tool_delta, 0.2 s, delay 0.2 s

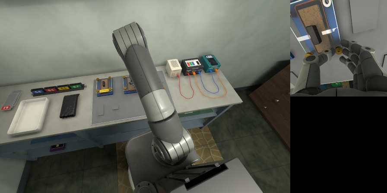R -67 823 640, -1 100 0, 99 1 -11, 20, tips 0 -22 176, 30 14 176, 0 21 179, -30 15 176. Camera 895, 0 84 54, 100 0 0

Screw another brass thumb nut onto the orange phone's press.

R500501500499500563505t500497500i500503500m500503500r500503500
